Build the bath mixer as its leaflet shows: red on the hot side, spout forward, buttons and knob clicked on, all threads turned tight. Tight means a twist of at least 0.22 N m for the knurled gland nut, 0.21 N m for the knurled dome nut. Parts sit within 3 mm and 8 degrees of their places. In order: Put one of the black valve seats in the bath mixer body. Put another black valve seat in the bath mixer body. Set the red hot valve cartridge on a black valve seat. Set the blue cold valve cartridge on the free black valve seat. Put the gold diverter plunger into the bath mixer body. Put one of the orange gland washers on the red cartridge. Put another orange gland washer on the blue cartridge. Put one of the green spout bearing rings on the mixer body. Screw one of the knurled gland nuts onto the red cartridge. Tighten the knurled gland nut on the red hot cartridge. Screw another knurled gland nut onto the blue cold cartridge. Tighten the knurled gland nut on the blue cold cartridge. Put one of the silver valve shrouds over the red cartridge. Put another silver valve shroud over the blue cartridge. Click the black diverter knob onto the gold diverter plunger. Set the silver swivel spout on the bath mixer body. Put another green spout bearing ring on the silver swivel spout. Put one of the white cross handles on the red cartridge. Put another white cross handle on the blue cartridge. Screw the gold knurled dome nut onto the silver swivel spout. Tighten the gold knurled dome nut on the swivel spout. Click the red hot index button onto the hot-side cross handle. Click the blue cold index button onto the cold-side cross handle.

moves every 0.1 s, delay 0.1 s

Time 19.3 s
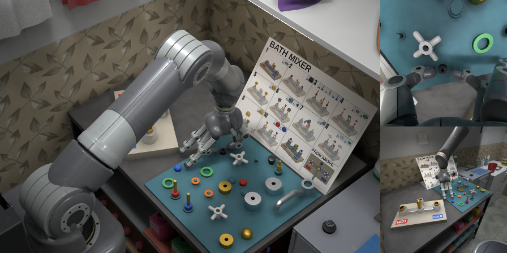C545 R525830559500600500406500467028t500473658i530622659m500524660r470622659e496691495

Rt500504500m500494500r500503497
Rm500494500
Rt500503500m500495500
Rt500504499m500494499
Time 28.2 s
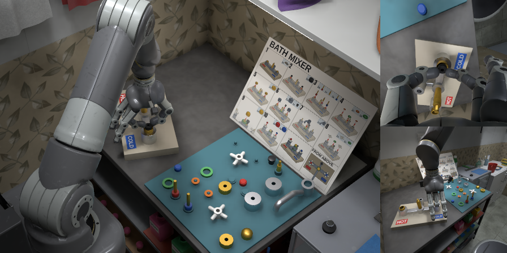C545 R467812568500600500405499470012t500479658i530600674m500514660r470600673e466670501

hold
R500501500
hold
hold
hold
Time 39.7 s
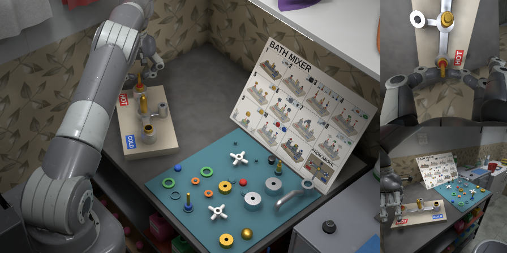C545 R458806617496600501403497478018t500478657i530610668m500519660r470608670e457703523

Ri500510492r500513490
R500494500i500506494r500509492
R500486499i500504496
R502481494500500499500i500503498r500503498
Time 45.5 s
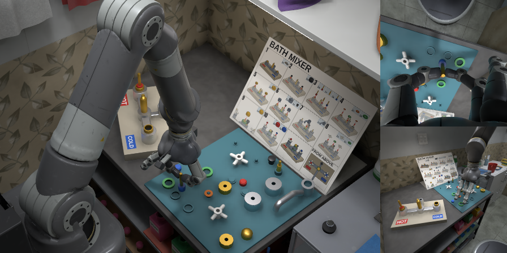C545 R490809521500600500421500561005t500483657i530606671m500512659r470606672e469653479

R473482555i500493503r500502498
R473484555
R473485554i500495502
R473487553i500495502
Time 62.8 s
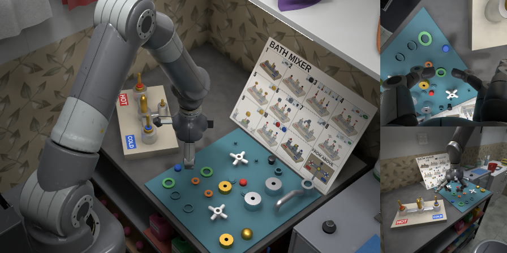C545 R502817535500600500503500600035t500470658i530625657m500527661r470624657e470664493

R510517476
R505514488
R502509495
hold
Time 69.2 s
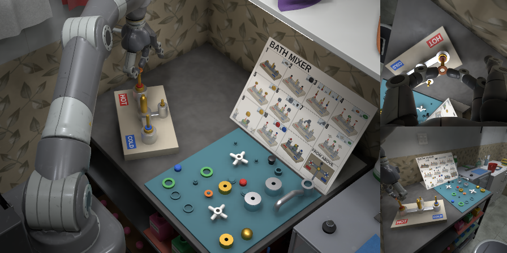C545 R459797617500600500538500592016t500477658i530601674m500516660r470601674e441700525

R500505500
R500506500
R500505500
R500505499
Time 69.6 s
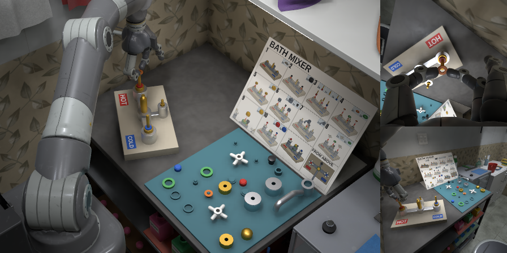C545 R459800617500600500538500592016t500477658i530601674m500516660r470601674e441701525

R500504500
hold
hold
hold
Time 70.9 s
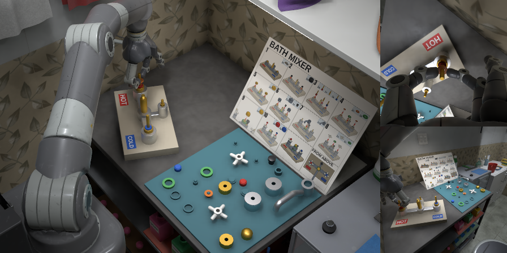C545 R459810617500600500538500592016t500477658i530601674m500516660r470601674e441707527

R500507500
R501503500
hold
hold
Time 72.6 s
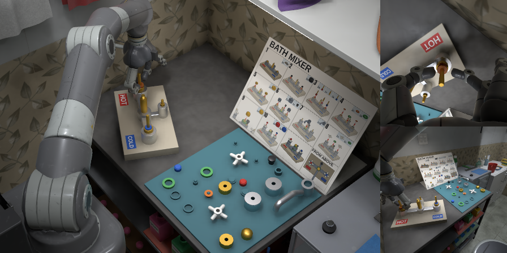C545 R459813617500600500538500592034t500470658i530621660m500527660r470621660e441708527

R500499500i500502498r500502498
R500492500
R500483500t500501500i500501499r500501499
R500475499i500504496r500504496
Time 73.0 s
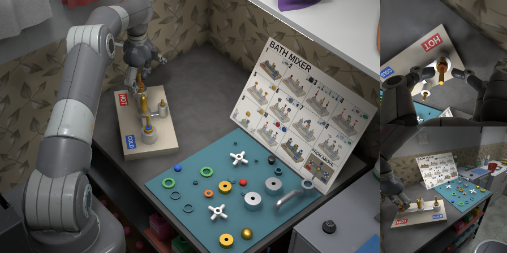C545 R459810618500600500538500593035t500470658i530622660m500527660r470621660e441707527

R500473498i500504496
R505478491
R511486480500498500500i500504496
R518490468500494500500e503461484
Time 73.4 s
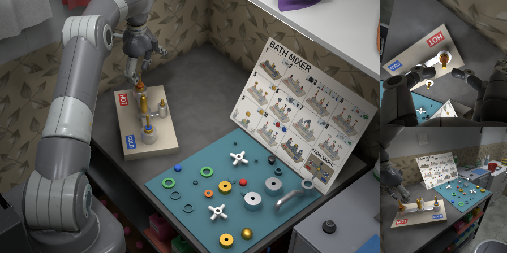C545 R461800615500600500538500593034t500470658i530622660m500527660r470622659e441699524

R523492458500490500500e507457479
R527494450499485500500e514458475
R530496446499480500500e518461473
R531498444499477500500e520465472
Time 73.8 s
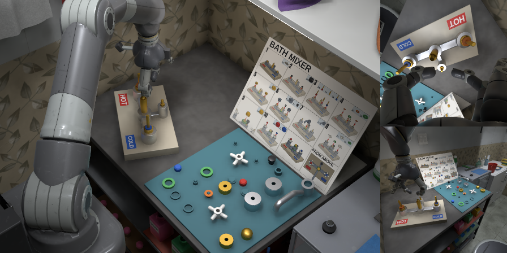C545 R471797595500600501519499598034t500470658i530622659m500527660r470622659e445680515

R530500444499476500500e522471472
R530502445499476500500e523475472
R530503445499476500500e523479473
R530505445499476500500e523482474
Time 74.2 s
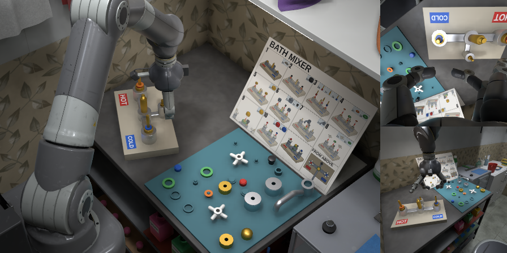C545 R486798567500600501476499597034t500470658i530622659m500527660r470622659e457663498

R530507445499476500500e524485474
R530509445499476500500e524489475
R530511446499476500500
R529515447499476500500
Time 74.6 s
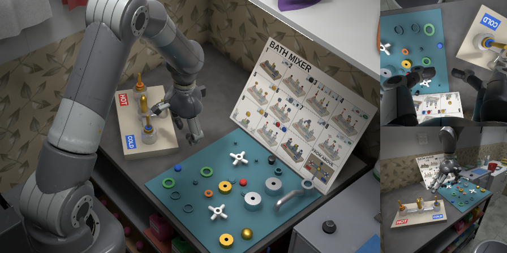C545 R498801546500600501446499584034t500470658i530622659m500527660r470622659e465658489

R529519448499476500500
R526524452499477500500
R523529458500479500500
R517531469500485500500
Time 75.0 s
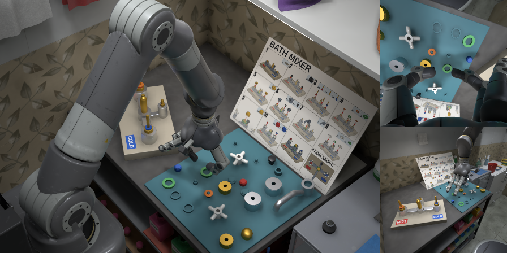C545 R509811524500600500419500559034t500470658i530622659m500527660r470622659e477658480

R511529480500491500500
R505523490
R501515497500499499500
R500507500
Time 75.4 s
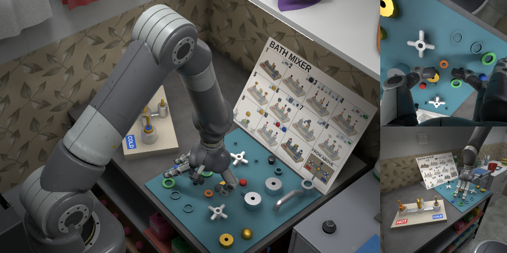C545 R514823516500600500412500548034t500470658i530622659m500527660r470622659e488665479

R500502500
hold
hold
hold
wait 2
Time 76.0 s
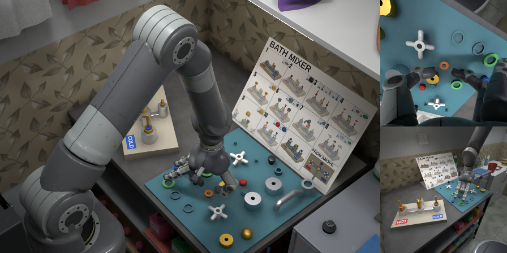C545 R514823516500600500412500548034t500470658i530622659m500527660r470622659e488666480

R499503500
R499507501
R499512501
R499513501
R499510501
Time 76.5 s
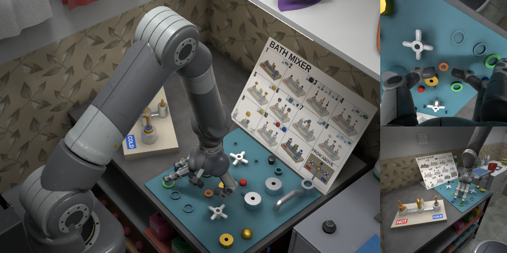C545 R513826516500600500412500548034t500470658i530622659m500527660r470622659e489668482

R499506500
R500503500
Rr500505495
Rr500505495
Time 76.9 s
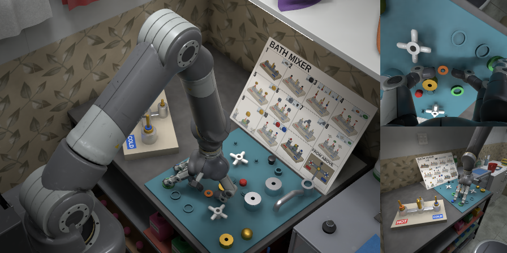C545 R513830517500600501412500548034t500470658i530622659m500527660r470622659e490670483

Rr500505495
R499500500r500505495
Rr500506495
Rr500504497
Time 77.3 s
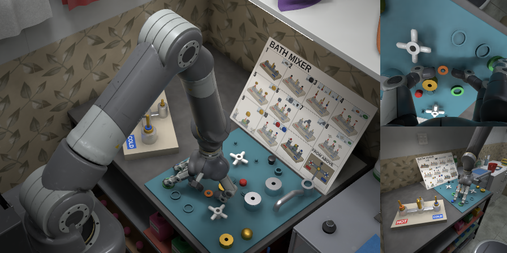C545 R513830517500600501412500548034t500470658i530622659m500527660r470623658e490670483

Rt500504500i500503497m500496500r500500499
Rt500505500m500495500r500498502
Rm500495500
Rt500504500i500503497m500495500
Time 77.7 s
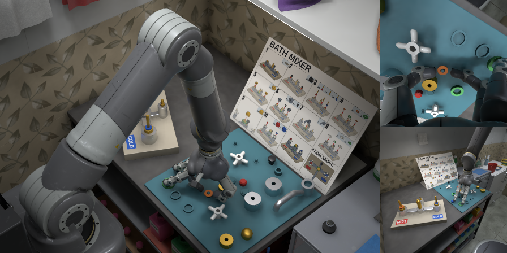C545 R513830517500600500412500548028t500473658i530622660m500524660r470623658e490670483

Rm500495500
Rt500503500m500495500
Rt500504500m500495500
Rm500495500
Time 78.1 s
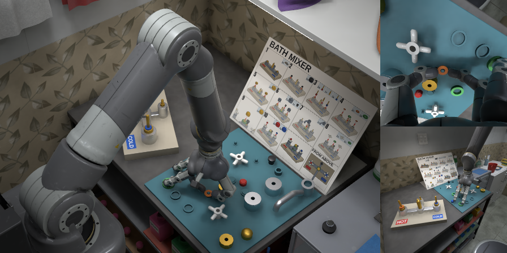C545 R513830517500600500412500548019t500477658i530621661m500518660r470625657e490670483

Rt500500499m500498499
Rt500501498i500502499m500496497r500498502
R500500500t500502498i500497502m500495497r500493506
R500494500t500503498i500494505m500495498r500491508
R498486503i500492506r500491507
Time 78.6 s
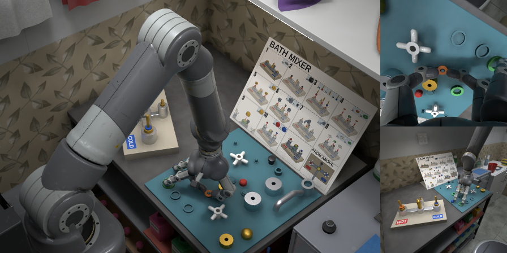C545 R513829517500600500412500548015t500477658i530619662m500516660r470620661e489669483

R490476511i500492506r500493505
R482469520t500503499
R475462529i500494504
R470459535499499501500e466479502
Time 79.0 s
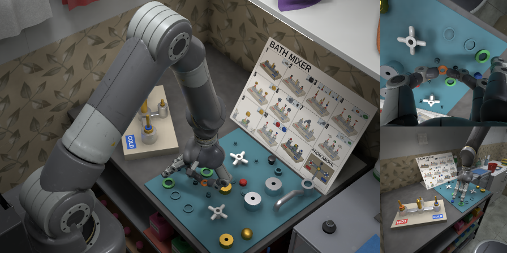C545 R509820521500600501412500548015t500478658i530611668m500516660r470608670e483663481

R468460537i500496502r500504497e466482502
R466462539e470485501
R466463540i500497502r500504497
R465465540i500495502
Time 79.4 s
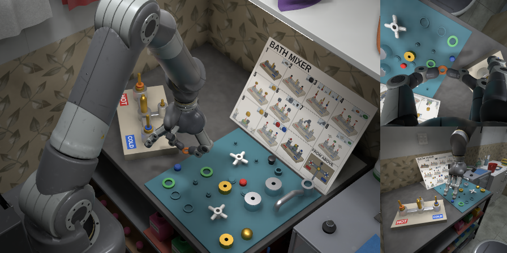C545 R493800540500600500412500547015t500478658i530606671m500516660r470606671e466654482

R463469542500499500500
R463475543
R464485541i500499501
R468497537
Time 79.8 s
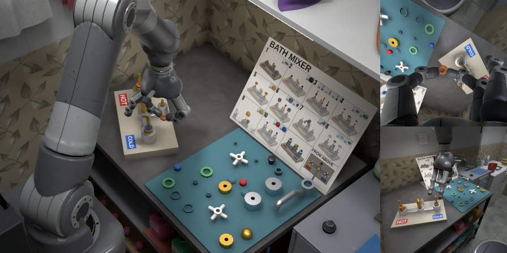C545 R479788556500600500412500547015t500478658i530601673m500516660r470606672e459653485

R477512526
R487522516
R495520507
R499513502
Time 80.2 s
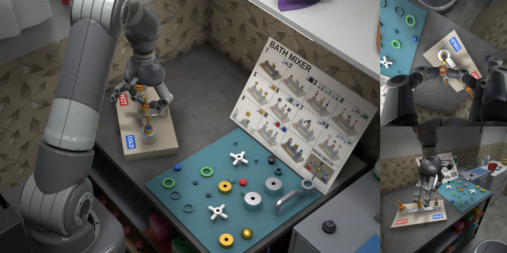C545 R468792568500600499412501547014t500478658i530600674m500516660r470606672e456659494

R499507500
hold
hold
hold
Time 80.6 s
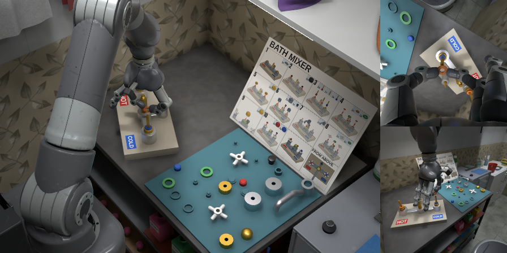C545 R468795569500600500411500547014t500478658i530600674m500516660r470606672e457661496

Rt500503499m500494497
hold
hold
R500501499
R500503498
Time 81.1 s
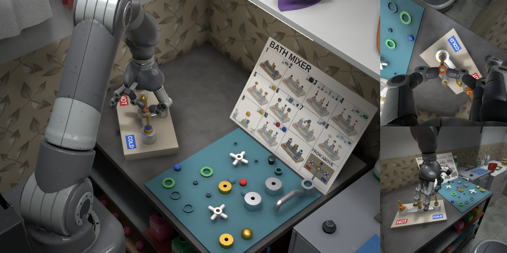C545 R468795569500600500411500547014t500478658i530600674m500515660r470606672e457661496

R500505498
R500505498
R500505498
R500505499
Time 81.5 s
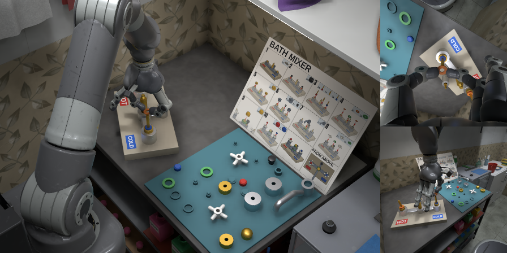C545 R468797568500600500411500546014t500478658i530600674m500515660r470606672e457661496

R500506499
R500506500
R500505500
R500505500
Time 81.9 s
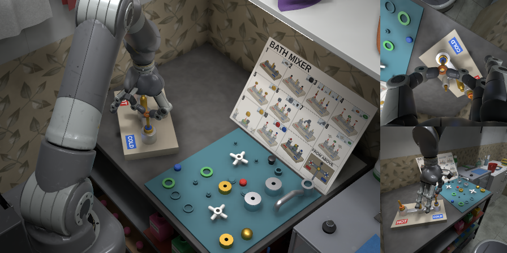C545 R468800568500600500411500547014t500478658i530600674m500515660r470606672e457662498

R500504500
R500502500
hold
hold
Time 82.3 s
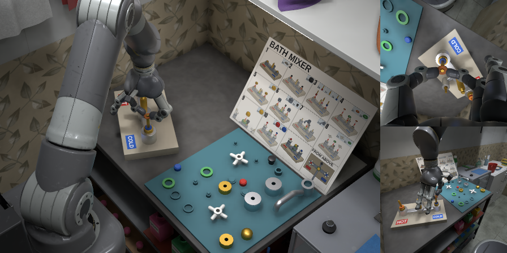C545 R468801568500600500411500547014t500478658i530600674m500515660r470606672e458663498

R500504499
R500509499
R500514500
R500517500
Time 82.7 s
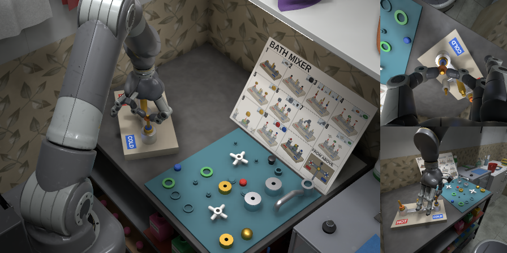C545 R468805568500600500411500547014t500478658i530600674m500515660r470606672e458665500

R500517500
R500516500
R501511500
R501507500
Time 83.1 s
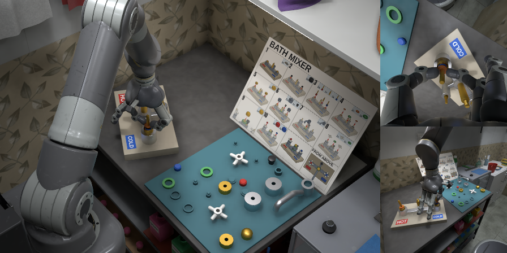C545 R468812568500600500411500547014t500478658i530600674m500515660r470606672e459669503

hold
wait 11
Rt500502500m500497499r500503498
Rt500501500m500499500r500501500
Rt500498500m500501500
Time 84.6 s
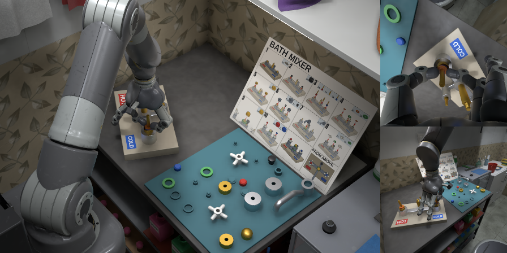C545 R468812568500600500411500546014t500478658i530600674m500515660r470605672e459669503

Rt500497500m500503500
Rt500495500m500504500r500499501
Rt500493500i500506497m500509500r500504498
Rt500487501i500515491m500516500r500511492
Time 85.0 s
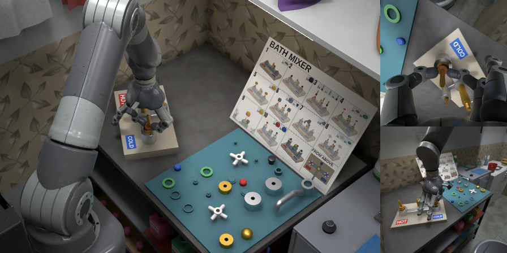C545 R468813568500600500411500547021t500475658i530601674m500519660r470606671e459669503

Ri500516490r500509493
Rt500493501i500513491r500513490
Rt500497500i500509493r500512490
R500496500r500510492
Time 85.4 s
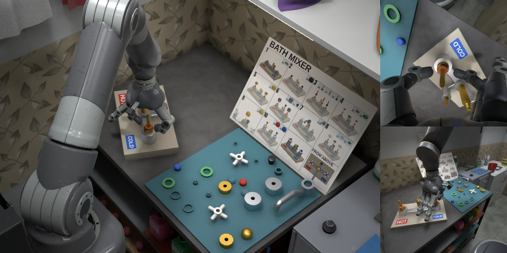C545 R468813568500600500411500546045t500464659i530617664m500533660r470613667e459669503

R500489500t500500499i500505496
R500481499i500504497r500505496
R499475499r500503497
R501476497
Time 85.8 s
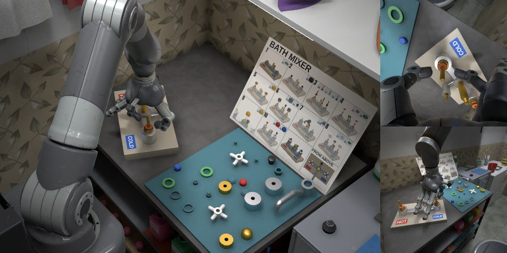C545 R468808568500600500411500546047t500463658i530623659m500534660r470622659e459666501

R504485491r500503497
R508498480499499500500
R514510467500497500500r500505496
R518520456500496500500
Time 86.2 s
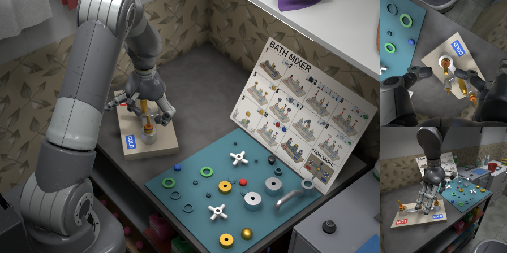C545 R469802564500600500411500546047t500464658i530624657m500534660r470622660e459661496

R521526451500495500500r500502498e514497490
R520529451500495500500e515501493
R519529453500495500500e518504495
R516527459499495500500e517506498
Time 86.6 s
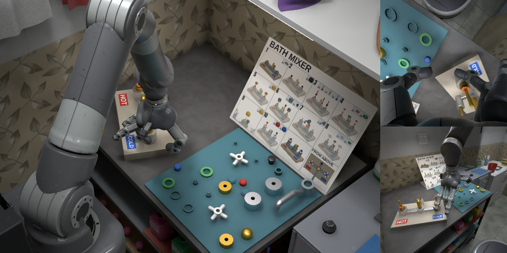C545 R478812543500600500408500539047t500464658i530624657m500534660r470625657e465660491

R513523468499496500500e515508500
R509518478500498500500e511507502
R506512487
R503507493
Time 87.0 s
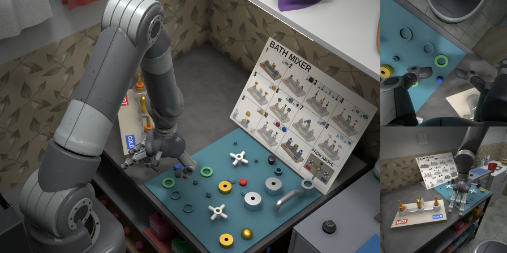C545 R483823529500600500406500534047t500464658i530624657m500534660r470625657e472663491

R501504497
hold
hold
hold
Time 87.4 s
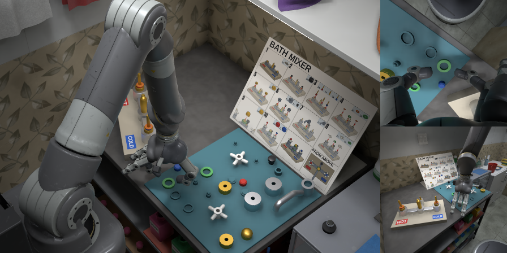C545 R484825527500600500406500534047t500464658i530624657m500534660r470625657e473664491

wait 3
R499503501500499500500
R499507502
R499511502
R499513501
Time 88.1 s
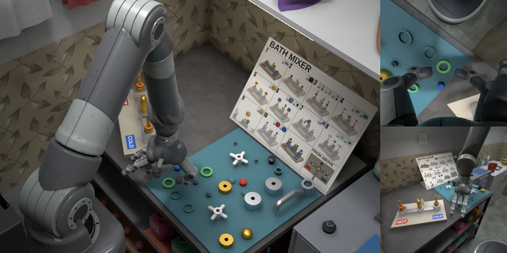C545 R484827527500600500406500533047t500464658i530624657m500534660r470625657e473665493

R499510500
R499506500
hold
R500501500
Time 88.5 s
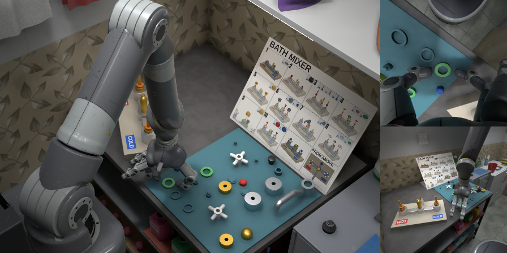C545 R483831527500600500406500533047t500464658i530624657m500534660r470625657e474669496

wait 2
Rt500503500m500496500
Rt500504500m500495500
Rm500495500
Rt500506500m500495500
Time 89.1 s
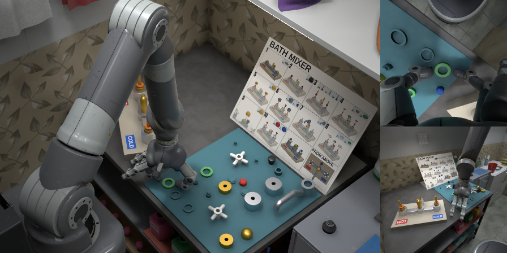C545 R484831527500600500406500533041t500466658i530624657m500530660r470625657e474669496

Rm500495500
Rt500505500m500495500
Rm500495500
Rt500499499m500499499
Rt500501499i500496504m500496498r500496504
